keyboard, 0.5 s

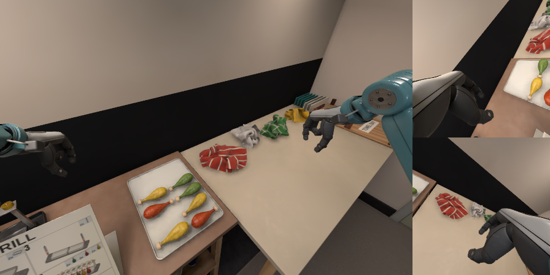R 323 309 398, 1 100 0, -11 0 99, 26, tips 15 18 125, 15 75 125, 7 44 74. L -384 332 321, 3 100 1, 16 1 -99, 20, tips 15 -22 124, 15 -71 126, 6 -43 74. Base. Head -6 36. Camera 643, 0 59 81, 100 0 0

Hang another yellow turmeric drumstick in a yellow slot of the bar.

L> d91 f70 w8 i2 q11 l5
